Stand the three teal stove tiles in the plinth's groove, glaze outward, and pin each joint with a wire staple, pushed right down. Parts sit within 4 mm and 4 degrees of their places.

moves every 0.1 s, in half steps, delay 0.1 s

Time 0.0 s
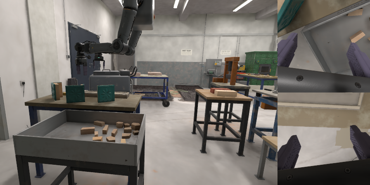C511 R389519688498600497401497489094e475472658 L382528575500600504576503434094e466473540

hold
B499501498
B498504492
B496509484
B494514475
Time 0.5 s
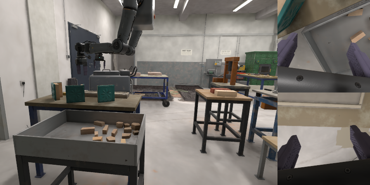C511 R390519689497600497401497490094e476472658 L382528576500600504575503434094e466473539

B492518468
B491522461
B489526453
B487530446
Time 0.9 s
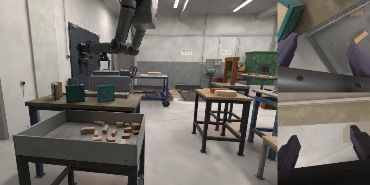C511 R405519691497600497400497501094e485472652 L384528580500600504567503426094e464473535

B486533441
B486536436
B485539431
B484542427
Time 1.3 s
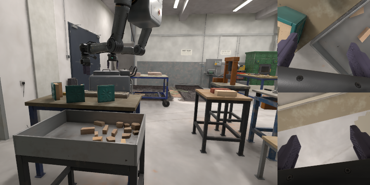C511 R430519693497600498402497520094e500472640 L389528587501600504552503415094e459473528

B483544423
B483545421
B483545419
B482546418
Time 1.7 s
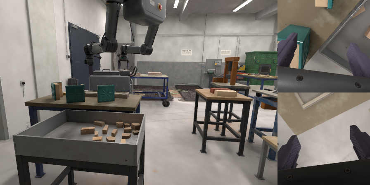C511 R457519688496600498408497539094e516472620 L395528593502600503533503406094e450473521

B482546418
B482546419
B483545421
B484544423
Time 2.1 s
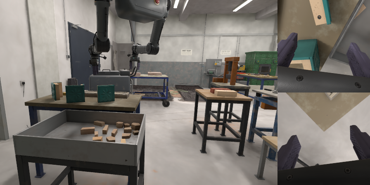C511 R488519676496600499421497561094e528472594 L404528599503600503509503400094e440473516

B484542426
B484539430
B485536434
B487534439
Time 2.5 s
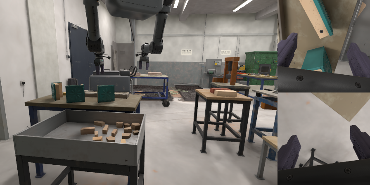C511 R515519656496600500439497579094e533472570 L415528603503600502483503401094e429473513

B488531445
B489527452
B490523459
B491518466
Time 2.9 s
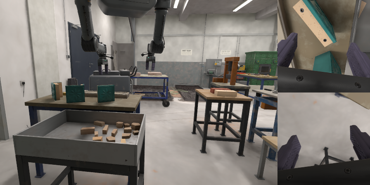C511 R529519640496600501453497588094e533472551 L422528604504600502467503405094e421473513

B493514474
B496510482
B498506490
hold
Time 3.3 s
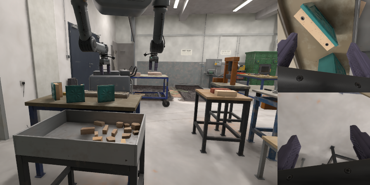C511 R534519632496600501459497591094e532472541 L425528604504600501461503408094e417473513

hold
hold
hold
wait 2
L499500504502504502500
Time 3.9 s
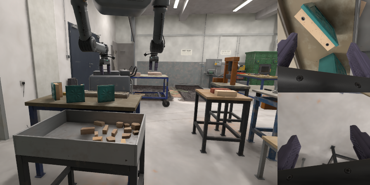C511 R534519632496600501459497591094e532472541 L425528604504600501461503408094e417473513

L496498511505510503500
L492494522509516506500
L490492533512524510500
L488490541515532513500
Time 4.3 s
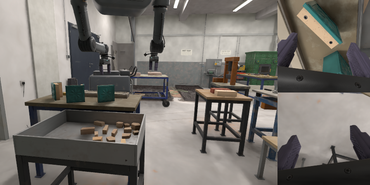C511 R535519632496600501459497591094e532472541 L424527607502600505454505411094e415473514

L487488549519540515500
L485484556522548518500
L486480564523554524500e473492518
L485476570524562530500e469490520
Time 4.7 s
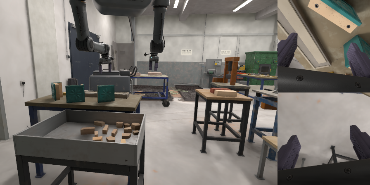C511 R535519632496600501459497591094e532472541 L421525617494598520429510430094e410472517

L490472573527568533500e463490520
L490470573526572538500e457488521
L495468575525578542500e454484524
L498466574526582546500e452480524
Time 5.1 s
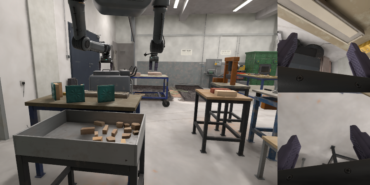C511 R534519632496600501459497591094e532472541 L419519633486589543403497475094e402469522

L500466569525584552500e449478522
L504468562524588558500e447474523
L507472556523590563500e445472521
L505478546523590565500e443468520
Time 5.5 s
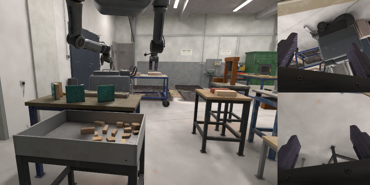C511 R535519632496600501459497591094e532472541 L419511648490574567415459533094e391464528

L503486534522590567500e440466518
L498492523520588569500e440462516
L494500511520588569500e442460514
L485506499520586569500e443456511
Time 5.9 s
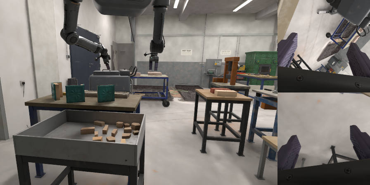C511 R534519632496600501459497591094e532472541 L420508656505561579472425560094e379457532

L475514487520584567500e442454507
L467518476519582566500e444454505
L457522468518580562500e445454503
L449522459519578555500e449452500
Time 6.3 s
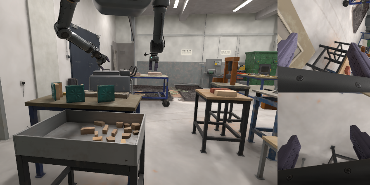C511 R534519632496600501459497591094e532471541 L415511654529557577557425534094e366447534

L441520451518574551500e452452495
L435518442517572545500
L433514438516568540500
L430508436517564533500
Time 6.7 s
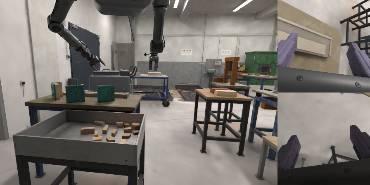C511 R535519632496600501459497591094e532471541 L402515643546561564587453482094e355436534

L432504434518560527500
L435498431516556521500
L440494433515552515500
L442490436515546511500
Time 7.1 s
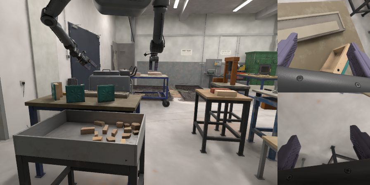C511 R534519632496600501459497591094e532471541 L387516629559565548576477439094e347427531

L447486439516542507500
L452484442515536505500
L455482448513530504500
L462484455511526502500
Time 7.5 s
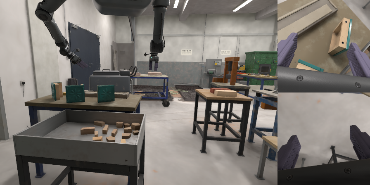C511 R534519632496600501459497591094e532471541 L375513616568564536554490416094e342420528

L468484462510522500500
L475486468510518498500
L480488473508514498500
L488492482504510499500
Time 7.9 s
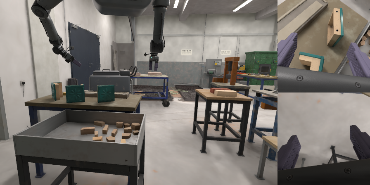C511 R534519632496600501459497591094e532471541 L367510607573562529538498408094e339416526

L492494491502504500500
L497498496
hold
hold
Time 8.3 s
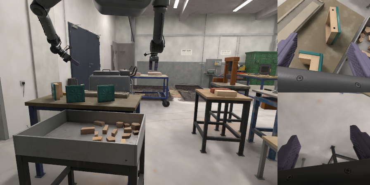C511 R534519632496600501459497591094e532471541 L365508604575561527534500406094e339415525

hold
R500506500e500506500 L500506500e502512500
R500516500e500518500 L500518500e502524500
R500530500e500530500 L500530498e500532500
R500540500e500538500 L500540500e502538502
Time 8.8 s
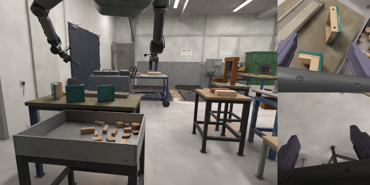C511 R535520632496600501459497591094e532473541 L365510604575561527535500406094e339417525

R500550500e500540498 L500550500e505546505
R500546500e500540498 L502546500e503544504
R500540498e500540500 L500540500e500540502
R500538500e500540500 L498538500e500538500
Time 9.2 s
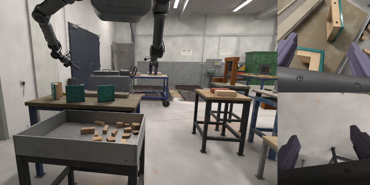C511 R535530632496600501459497591094e532482541 L366520604575561527534500406094e339427525

R500540500e500540500 L500540500e500540502
R500540500e500540500 L502540500e500540502
R500540500e500540500 L500540500e500540500
R500538500e500540500 L500538500e500540500
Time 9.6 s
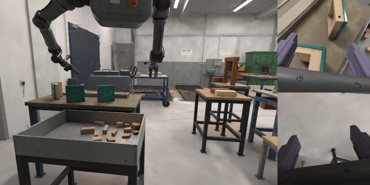C511 R535539632496600501459497591094e532490541 L365529604575561527534500406094e339436525

R500538500e500540500 L500538500e500538500
R500538500e500540500 L500538500e500538500
R500540500e500540500 L500538500e500540500
R500536500e500540500 L500538500e500538500
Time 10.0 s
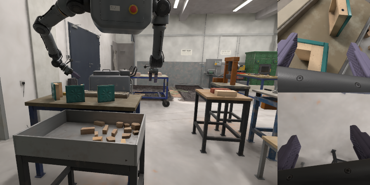C511 R535548632496600501459497591094e532499541 L365537604575561527535500406094e339444525

R500528500e500540500 L500530500e495532497
R500516500e500528500 L500516500e495520497
Re500510500
hold
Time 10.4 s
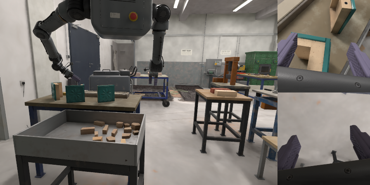C511 R535554632496600501459497591094e532507541 L366544604575561527535500406094e339451525

hold
L500500500500502500500
hold
L496508499500500500478
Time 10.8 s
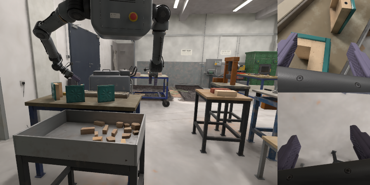C511 R535554632496600501459497591094e532507541 L365544604575561527534500406094e339451525

L489524498
L489534498
L494538499
L496538499
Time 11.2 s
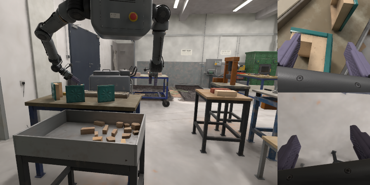C511 R535554632496600501459497591094e532507541 L364548604575561527534500406076e341454527

L498534500
L500524500
L500512500
hold
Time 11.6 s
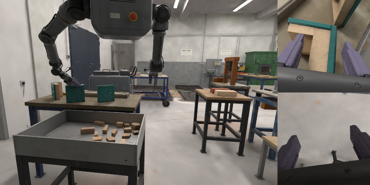C511 R535554632496600501459497591094e532507541 L363555604575561527534500406072e344459530

hold
L500500500500500500460
L500500500500500500460
L500500500500500500460
hold
L500500500500500500460
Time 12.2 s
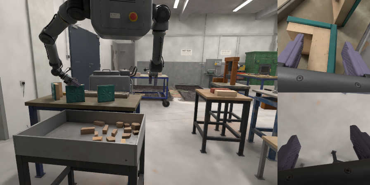C511 R535554632496600501459497591094e532507541 L363555604575561527534500406070e345459530

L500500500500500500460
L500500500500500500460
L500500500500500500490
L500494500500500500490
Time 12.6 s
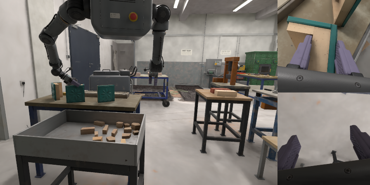C511 R535554632496600501459497591094e532507541 L363555604575561527534500406044e345459530

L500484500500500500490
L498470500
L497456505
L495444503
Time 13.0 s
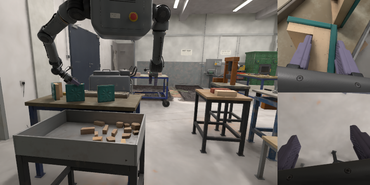C511 R535554632496600501459497591094e532507541 L364552603575561526534499406044e343457529

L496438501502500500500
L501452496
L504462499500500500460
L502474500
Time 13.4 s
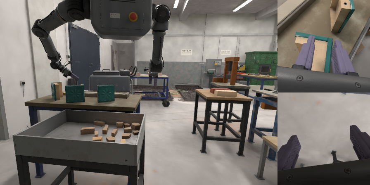C511 R534554632496600501459497591094e532507541 L363541604575561527534500406034e338449524

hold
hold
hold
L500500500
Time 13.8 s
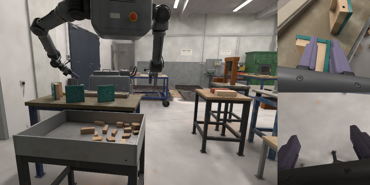C511 R535554632496600501459497591094e532507541 L363537604575561527534500406026e337447523

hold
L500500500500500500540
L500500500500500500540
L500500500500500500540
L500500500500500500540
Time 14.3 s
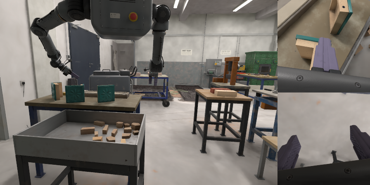C511 R535554632496600501459497591094e532507541 L363537604575561527534500406000e337447523

L500500500500500500540
L500500500500500500540
L500500500500500500540
L500500500500500500537
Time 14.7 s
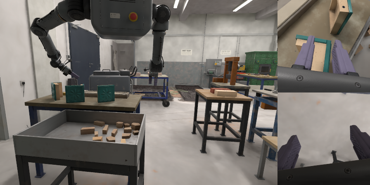C511 R535554632496600501459497591094e532507541 L363537604575561527534500406042e337447523

hold
hold
hold
L500510500
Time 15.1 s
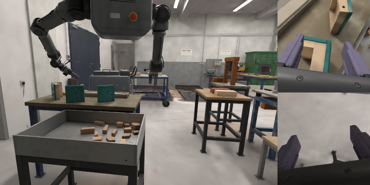C511 R535554632496600501459497591094e532507541 L363537604575561527534500406072e337447523

L500528498
L502540498
L502544498500502500500
L500544498
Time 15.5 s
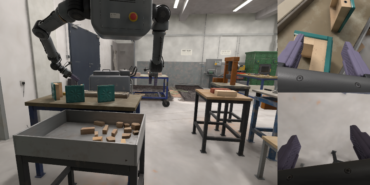C511 R535554632496600501459497591094e532507541 L363544603575561527534500406072e338450524

L500544498
L500542498
L500536500
L500524498
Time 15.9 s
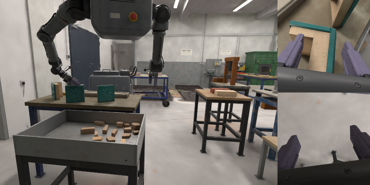C511 R535554632496600501459497591094e532507541 L363552603575561526533500406072e343456528

L500510500500500500500
hold
L500500500500500500460
L500500500500500500460
L500500500500500500460
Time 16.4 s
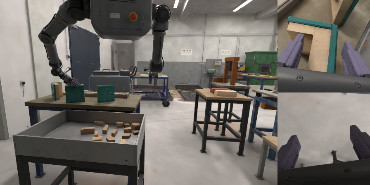C511 R535554632496600501459497591094e532507541 L363555603575561526533500406072e344459529

hold
L500500500500500500460
L500500500500500500460
L500500500500500500490
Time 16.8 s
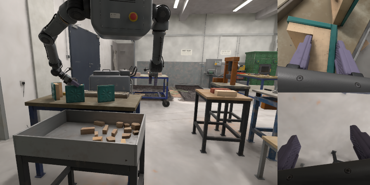C511 R535554632496600501459497591094e532507541 L363555603575560526533500406044e344459530

L500494500500500500490
L500482500500500500490
L498468500
L495456505
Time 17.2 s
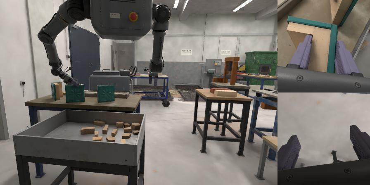C511 R535554631496600501459497591094e532507541 L364554602575561526533499406044e344458529

L497446505
L496436503
L496438501
L496452501
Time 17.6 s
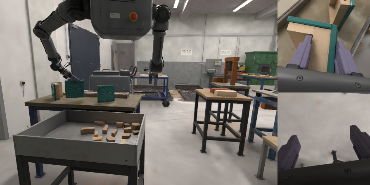C511 R535554632496600501459497591094e532507541 L363542603575561526533500406044e339450525

L500470500
L500484502
hold
hold
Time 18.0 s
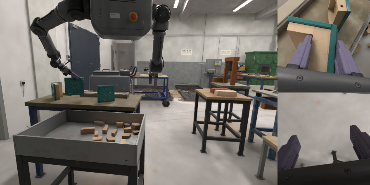C511 R535554632496600501459497591094e532507541 L363538602575561526533500406044e336446523

hold
hold
hold
L496496503
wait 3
B503498499
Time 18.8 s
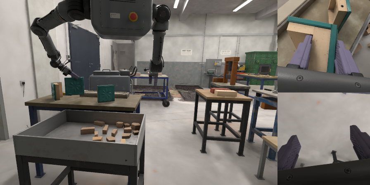C511 R535554632496600501459497591094e532507541 L363538603575561526533500406044e337446523

B511491498
B522482497
B533474495
B541468493
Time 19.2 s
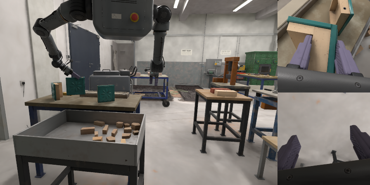C511 R538555636496600501460497591094e535507546 L366538608575561526533499406044e340446529

B546465493
B547463493
B546463492
B543466493
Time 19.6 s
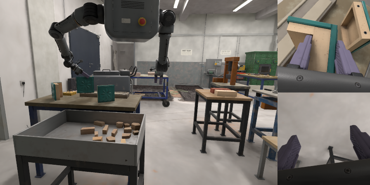C511 R553554657496600502462497592094e547507566 L380537633576561524531500405044e352446554

B537472494
B528478496
B517486497
B507495499
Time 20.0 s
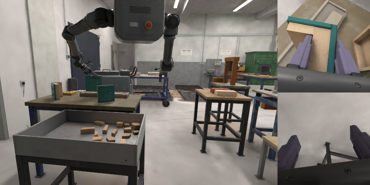C511 R566554675496600502463497593094e559507584 L393537654576561523529500404044e363446575

hold
hold
hold
hold
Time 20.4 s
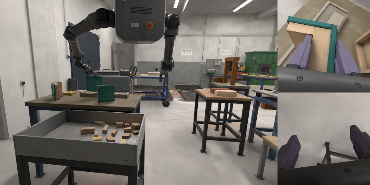C511 R566554676496600501463497593094e560507585 L393538655576561523529500404044e364446577

hold
hold
L493496505500490500500
L490496512500478500500
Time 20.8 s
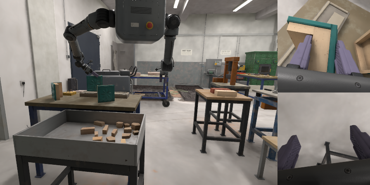C511 R567554676496600502464497593094e560507585 L394538655576561523529500404044e364446577

L487496515502468500500
L483494518502464500500
L482492520500462498500
L482492522500462498500
